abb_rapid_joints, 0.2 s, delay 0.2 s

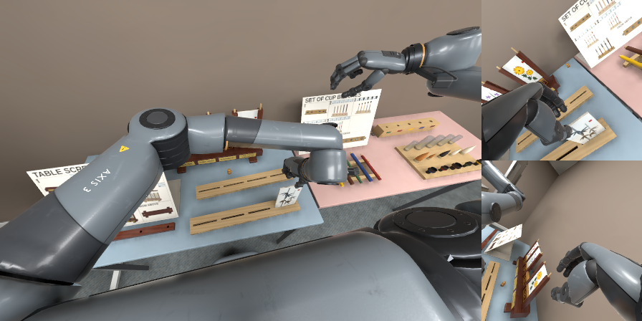R joints 35 115 -59 92 7 66 77, 499 -401 453, 24 43 -87, 44 75 49, 31, tips 17 23 124, 26 70 124, 6 70 124, -13 40 67. L joints 90 -6 -82 76 -124 87 -77, 346 -259 216, -13 0 -99, -99 0 13, 27, tips 17 -25 124, 26 -69 124, 6 -69 125, -13 -40 66. Torso joints 758. Base. Head -12 55. Camera 121 -15 722, 56 -12 -82, -21 -98 0
T_ROB_R: MoveAbsJ [35.5,114.6,-59.4,92.4,6.9,65.7,76.6], vmax, fine, tool0;
T_ROB_R: g_MoveTo 30.6;
T_ROB_R: Set_thumb [16.5,23.1,123.6];
T_ROB_R: Set_index [25.6,70.1,124.4];
T_ROB_R: Set_middle [5.6,70.2,124.5];
T_ROB_R: Set_ring [-13.1,40.1,66.8];
T_ROB_L: MoveAbsJ [90.4,-5.9,-81.5,76.5,-123.6,87.2,-77.3], vmax, fine, tool0;
T_ROB_L: g_MoveTo 26.8;
T_ROB_L: Set_thumb [16.9,-25.3,123.9];
T_ROB_L: Set_index [25.5,-68.7,124.4];
T_ROB_L: Set_middle [5.6,-68.5,124.6];
T_ROB_L: Set_ring [-13.1,-40.4,66.5];
Set_torso [758.4];
Set_base [0.0,0.0,0.0];
Set_head [-11.9,55.0];

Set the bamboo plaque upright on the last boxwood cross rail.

T_ROB_R: Set_thumb [16.6,23.3,123.5];
T_ROB_R: Set_index [25.8,70.5,124.5];
T_ROB_R: Set_ring [-13.3,40.1,66.6];
T_ROB_L: MoveAbsJ [89.9,-6.3,-82.2,75.9,-124.0,86.6,-77.2], vmax, fine, tool0;
T_ROB_L: Set_thumb [17.0,-25.3,123.8];
T_ROB_L: Set_index [25.1,-68.8,124.3];
T_ROB_L: Set_middle [5.6,-68.6,124.6];
T_ROB_L: Set_ring [-13.2,-40.5,66.5];
